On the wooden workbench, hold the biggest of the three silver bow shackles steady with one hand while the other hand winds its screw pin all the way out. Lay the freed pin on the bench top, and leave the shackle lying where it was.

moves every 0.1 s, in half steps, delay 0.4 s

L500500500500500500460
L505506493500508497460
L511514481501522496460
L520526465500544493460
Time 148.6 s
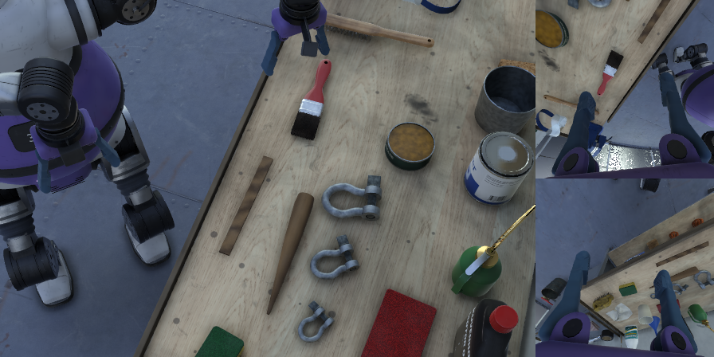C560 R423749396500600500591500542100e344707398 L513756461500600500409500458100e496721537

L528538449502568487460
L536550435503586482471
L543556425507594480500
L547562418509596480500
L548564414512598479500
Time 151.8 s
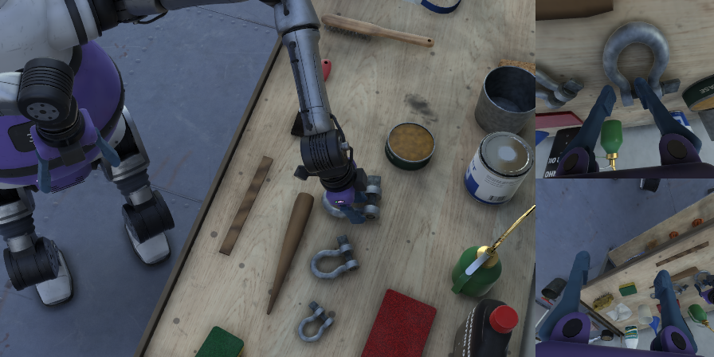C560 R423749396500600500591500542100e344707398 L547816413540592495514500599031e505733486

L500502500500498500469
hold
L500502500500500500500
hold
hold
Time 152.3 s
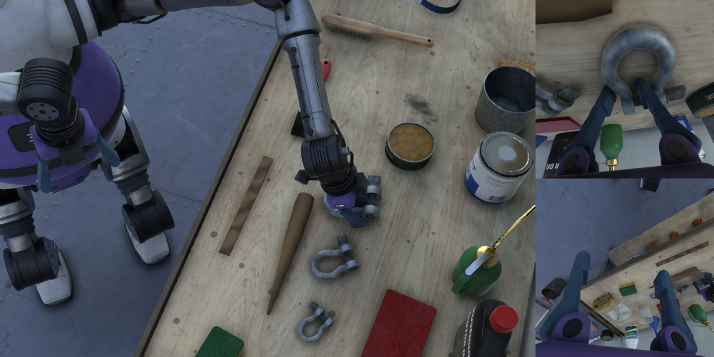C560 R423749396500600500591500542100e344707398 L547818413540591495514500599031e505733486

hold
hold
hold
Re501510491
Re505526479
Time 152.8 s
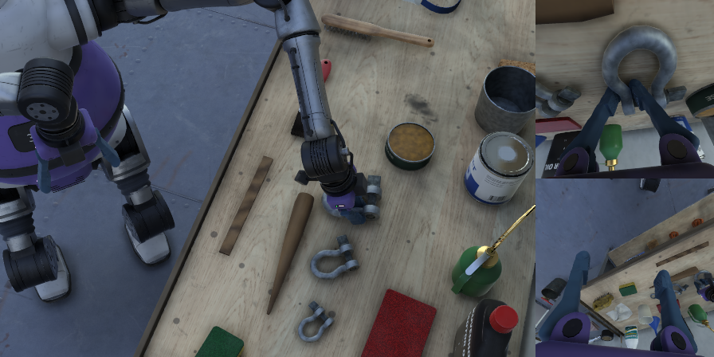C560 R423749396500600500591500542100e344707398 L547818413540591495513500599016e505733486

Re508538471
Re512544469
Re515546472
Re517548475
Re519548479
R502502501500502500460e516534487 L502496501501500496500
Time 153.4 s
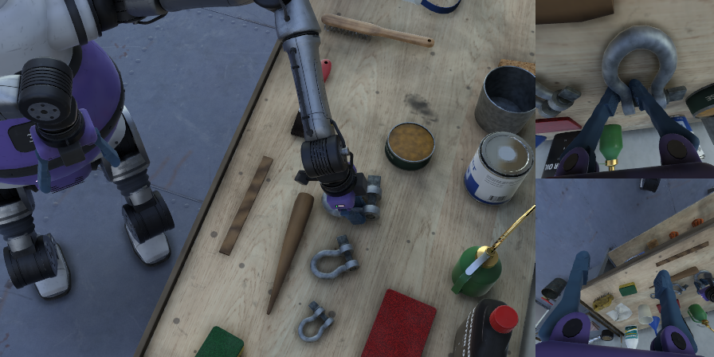C560 R423749396500600500591500542100e346714392 L547818413540591495514500599016e505733486

R505502503498504499460e507510497 L502490501501502488500
R508502506500508497460e500496503 L500482500503504478500
R510504507501514496500 L498472499505504469500
R513506506500520493460 L498464499505504462500
R514506508500526490477 L497462500507506459500e484478484
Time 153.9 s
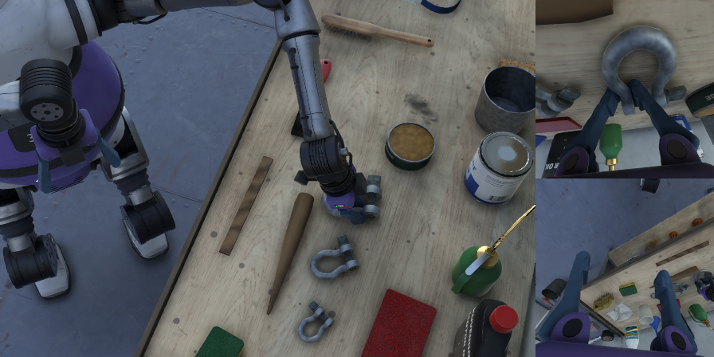C560 R424749396501600500591500541100e349724388 L548818413544590495514499599016e505733486

R518506510498532489500 L496458502508506454500e489488485
R521508512499538487500 L495456504508504454500e493498485
R524510514501544484500 L492450501506504453500e500506490
R525508513505548482500 L487446501502502452500e501510491
R528510515505548482500 L483442500484496464500e501502498
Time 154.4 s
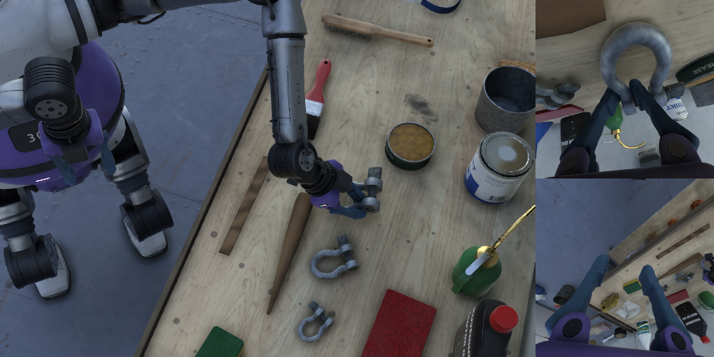C560 R428751398507600498598493521037e349723388 L547810414572569496517489598016e501727482

R530512516505548482500 L477440498459486486500
R532512520508550481500 L476442500442480503500
R534514521509550480500 L474448499436478511500
R535514520512548479500 L474460499437476520500
R536512518514546480500 L472482498439476528500e509504536
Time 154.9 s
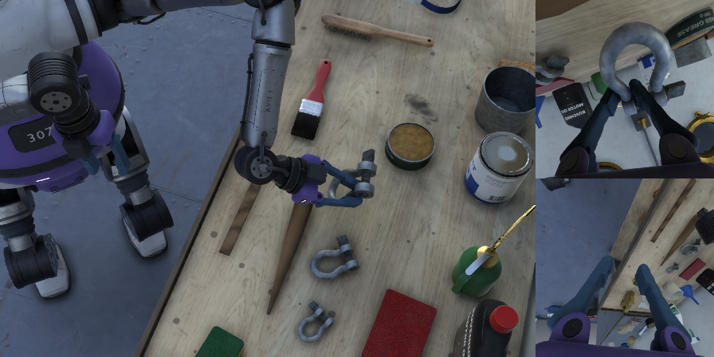C560 R436754402522598496595478476037e349723388 L544795414591541493509497600016e501727483

R536512518515546479500 L472498498441476532500
R535514520515548479500 L472506498444478534500
R535514520517546480500 L472504498445480537500
R536512522518544478500 L472498498444484539500
R535512520521544478500 L473492496442486540500
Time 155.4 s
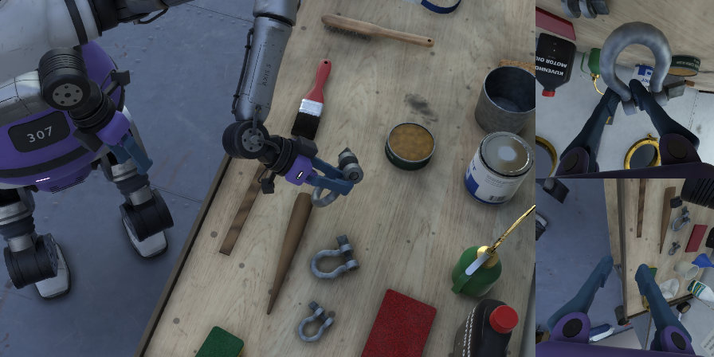C560 R446757407537593493569468435037e350724389 L536788413584553486481553583016e505728493

R535512520522544479500 L473488496444488541500
R535514520523544477500 L475488494446490543500
R535514520523542477500 L476492496449492545500
R535512520526542477500e511498508 L475498497454496551500
R536512518528540478500 L473506496461504556500
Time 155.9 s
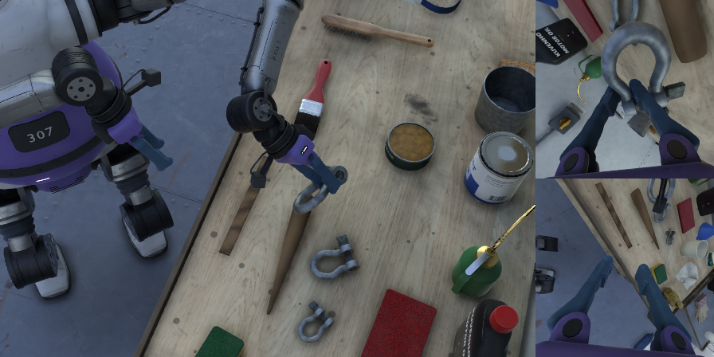C560 R456761412551585490528473408037e353725390 L529788412564568464446573541016e509736509

R536514518529538476500 L475508497466508559500
R536514515529538476500 L475510497469510559500
R536514515531538477500 L475508497469508559500
R536514515532536476500 L475508497473506559500
R535516512532534476500 L478504499486506558500
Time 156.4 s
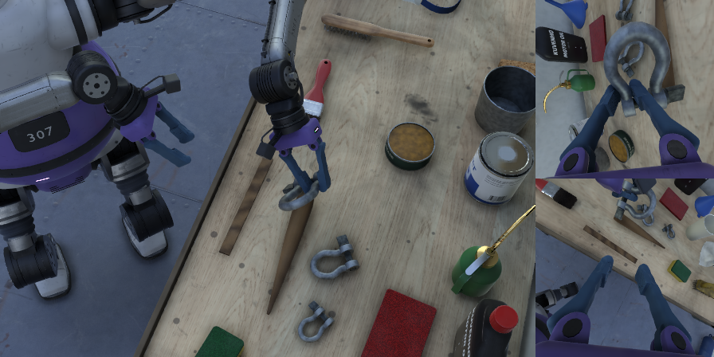C560 R466765418564576488486496401037e357726392 L523789411530571436413548513016e510749526

R532516510531532477500 L480498501505512555500
R530514506529528479500 L480494501516516553500
R528514502528524481500 L477492501519516553500
R526514498523520484500 L477490501519512553500
R521514498518516488500 L480490501517510549500
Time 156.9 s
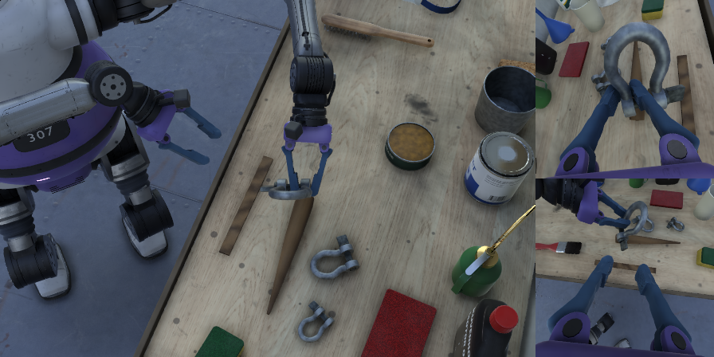C560 R476769421575565485458530414037e363731394 L517791410487565425401498515016e509754531

R518512498514512490500 L483490500515510542500
R517510497510508492500 L487490501512506535500
R515508496506504495500 L490492500508504527500
R511508498 L492494501505502521500
R508506499 L494494501504502512500
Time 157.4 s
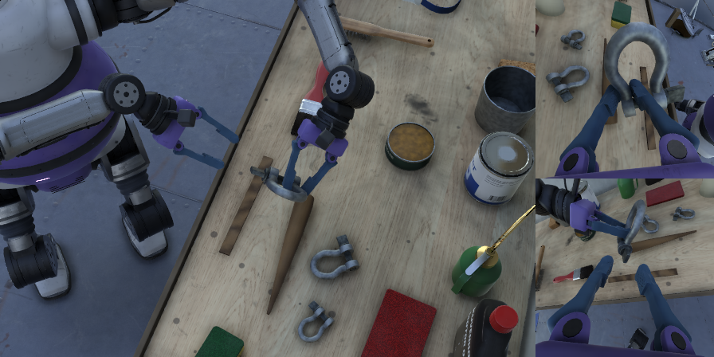C560 R483773421580558484449552431037e367738394 L512790410449561439415451522016e511749519

R506502499
R503502500 L499496502499500502500
hold
hold
hold
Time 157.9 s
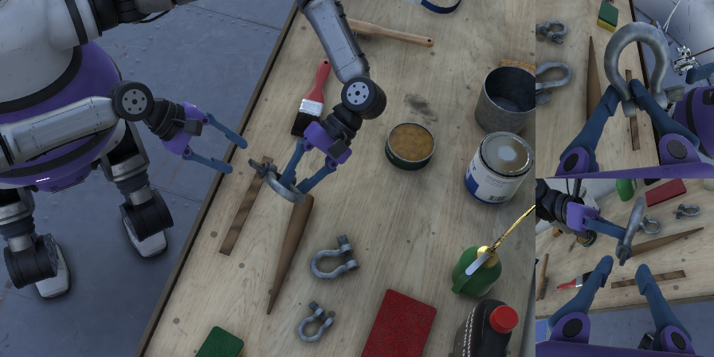C560 R486775420581556485449555434037e369740395 L510789410439555443425438521016e511748514

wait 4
L499496502
hold
hold
hold
R512508501496502499500
R526516501492502501497
R533522501493502503500
R534524497497502500493
R529522496
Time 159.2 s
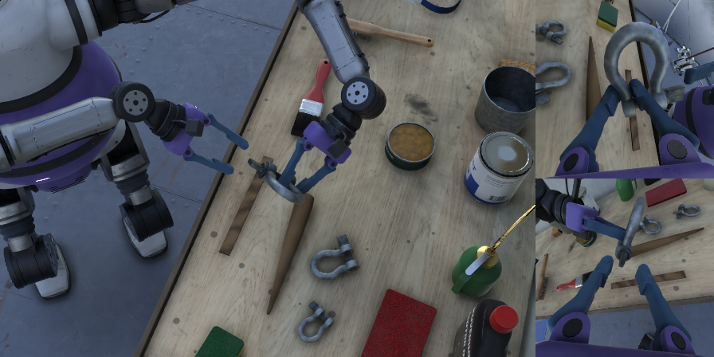C560 R487776420581556483449554433037e370741396 L510789410439555443425438521016e511748515

R523516494
R512508496
R503502500
hold
R499498502500500500470
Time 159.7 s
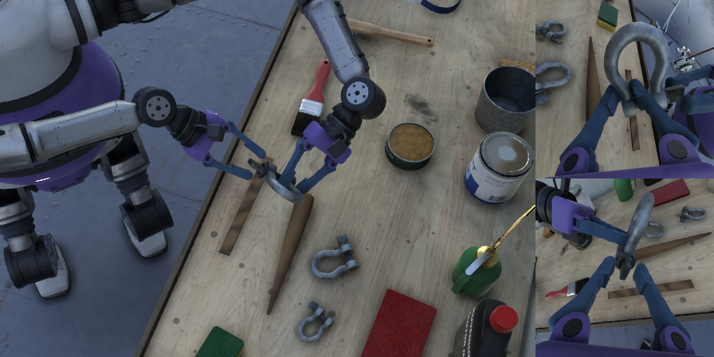C560 R496782420581556481448552432030e376745402 L510789410439555443425438521016e511748515

hold
hold
hold
hold
hold
hold
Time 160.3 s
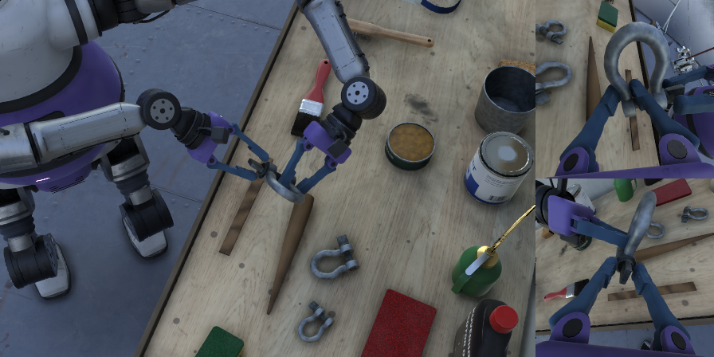C560 R496782419581556481448552432009e377746402 L510789411439555443425437521016e511748515

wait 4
R497498500
hold
hold
R499498502461474510500
R499498502424448518500e498478506
R499498502412440521500e498488503
R497498500412438521500e498498499
R497498500412438521500e497498498
R497498500412438521500e497498498
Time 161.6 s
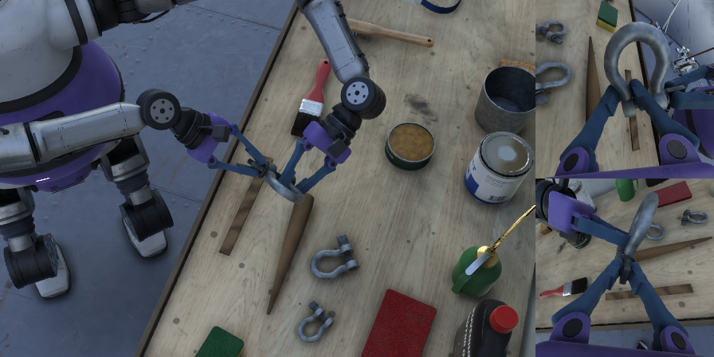C560 R496782419580556481456535417009e377743403 L510789410439554443425437521016e511748515

R499498502412438521500e500498500
R499498502412438521500e498500499
R499498502412438521500e498500499
R497498500412438521500e498498499
R497498500412438521500e498496499 Le500492497
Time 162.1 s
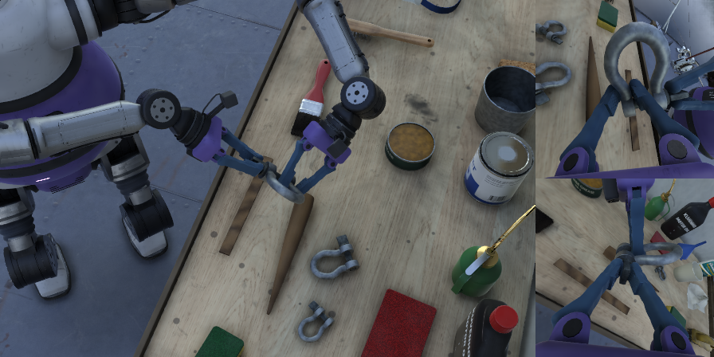C560 R496782419580556481512453413009e377743403 L510789411439555443425438521016e511748515

R497498500412438521500e497496498
R497498500412438521500e498496499
R499498502413438522500e498500499
R499498502413438522500e498500499
R499498502417442520529e498500499
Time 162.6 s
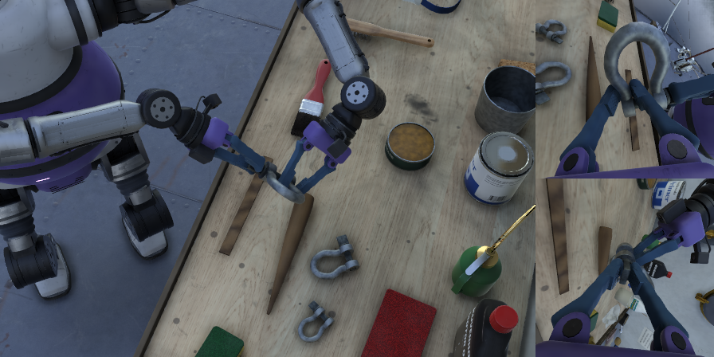C560 R496782419580556480556417494009e377742404 L510789411439555443425437520016e511747515

R497498500448464512500
hold
hold
hold
R499500502500500500500
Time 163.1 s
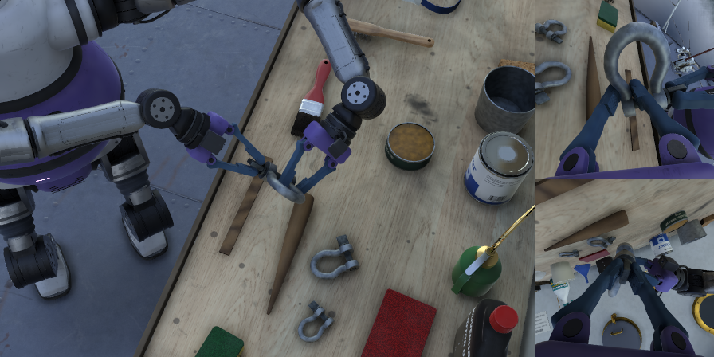C560 R496782419581556480548459578009e377742404 L510789411439555443425437521016e511747515

R499500502506504499500
R500500500540528492500
R500498500577552481500
R500498500592564477500
R499500502595566476500
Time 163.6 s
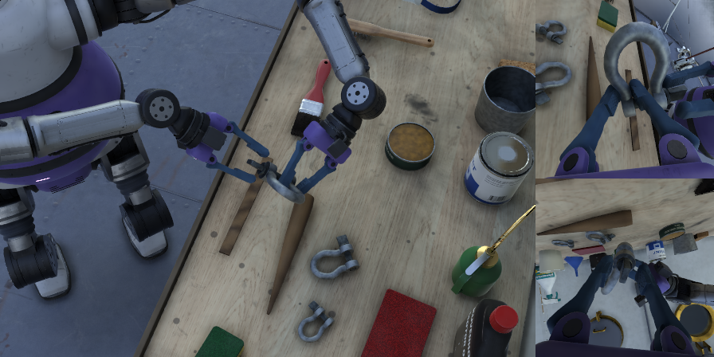C560 R496782420581556480546461580038e376742404 L510789411439555443425438521016e511747515

R499500502595566476500
R498500499595566476500
R498500499595566476500
R500500500595566476500
R500498503595566476500e505522503
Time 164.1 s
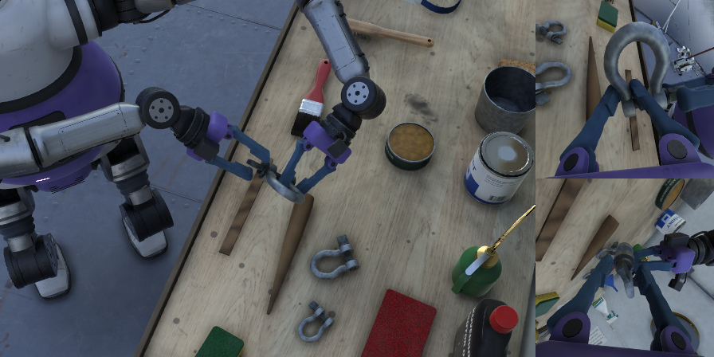C560 R496782420580556481558418502038e377753401 L510789411439555443425438521016e511747515

R499498502594568478500e499502502
R499498502594566478500e502498501
R499500502595566476489e498500499
R498502499595568476500e498502499
R500500500588562479464e502500501
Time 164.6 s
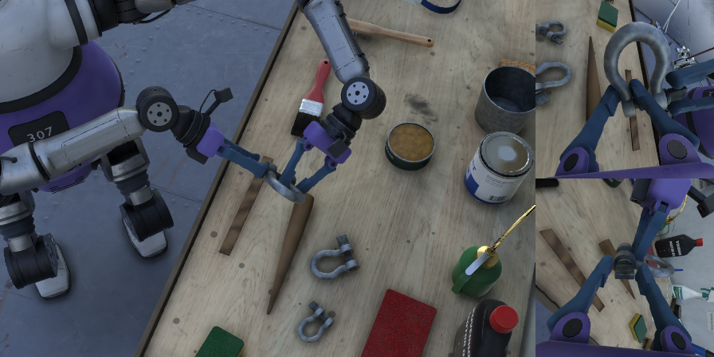C560 R496782420581556481512453413038e378762401 L510789411439555443425438521016e511748515

R499498502554538486500 L499496502
R499498502519514494500
hold
R500498500493496500500
R499498502459472510500
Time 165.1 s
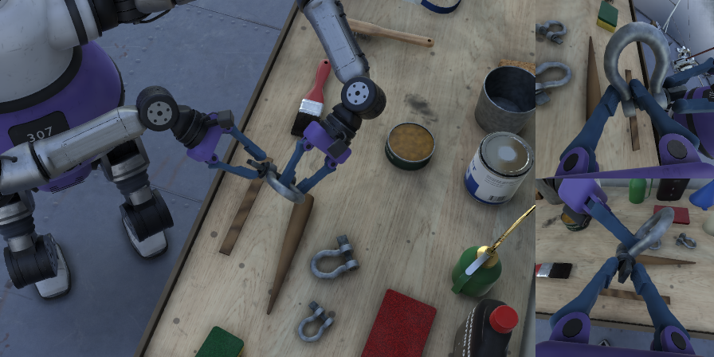C560 R496782419580556481456535418009e378763401 L510789411439555443425437521016e511748515

R499498502423446519500
R499498502408436523500
R499498502406434522500e494440501
R499498502405434524500
R497498500405434524500
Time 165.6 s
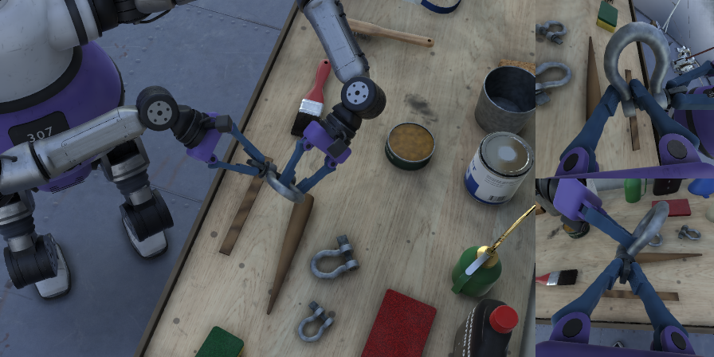C560 R496782420580556480465518408009e377758401 L510789411439555443425438521016e511748515

R497498500405434524500
R500498500405434524500
R499498502405432524500e500480507
R499498502405432524500e498500499
R498500499406434522500e498498499
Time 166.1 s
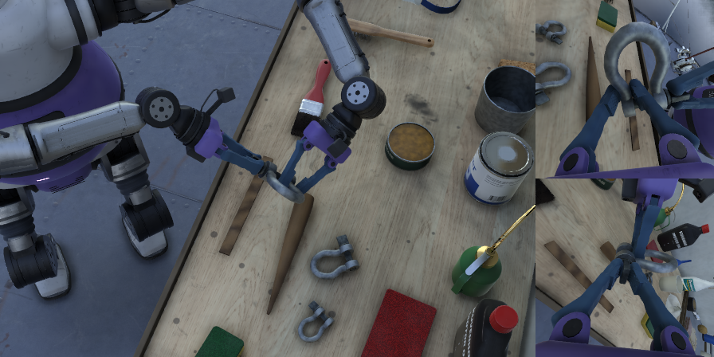C560 R496782420580556480528435429009e376743403 L510789411439555443425437521016e511747515

R500498500406434522500e498498499
R499498502405432524500e498500499
R499498502411438523500e500502500
R499500502445462513500
R500498500480486503500
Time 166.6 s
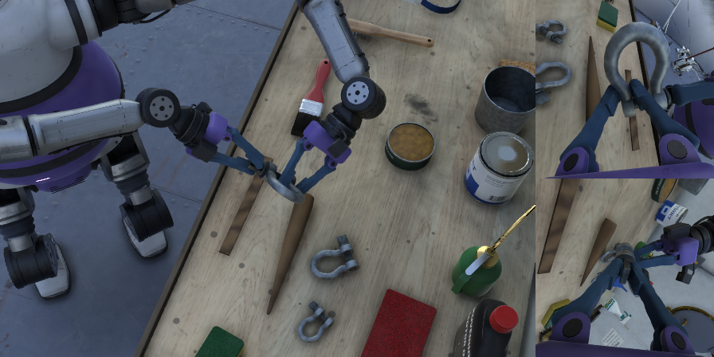C560 R496782420580556480559425530009e376740404 L510789410439555443425438521016e511747515

hold
hold
R499498502500500500529
hold
hold
